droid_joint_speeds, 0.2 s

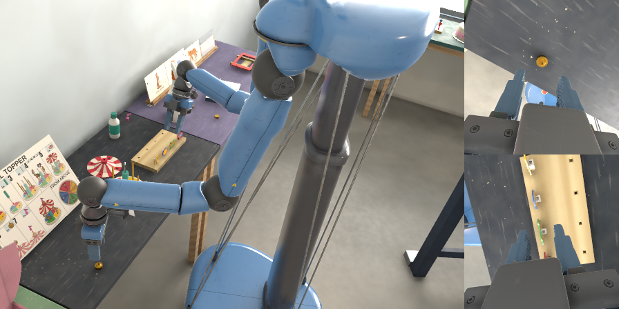R joints 32 -6 104 23 -102 -98, 379 -298 102, 13 38 -92, 94 -33 -1, 34. L joints 12 8 89 2 -96 -6, 482 291 92, 2 -3 -100, 9 -100 3, 46. Torso joints 721. Base. Camera 162 1113 1141, -1 -78 -62, -99 -8 12

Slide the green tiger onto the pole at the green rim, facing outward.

[0.03, 0.01, -0.05, 0.02, 0.01, -0.10, 0.64, 0.00, 0.00, 0.00, 0.00, 0.00, 0.00, 0.51, 0.000, 0.000, 0.000, 0.00]
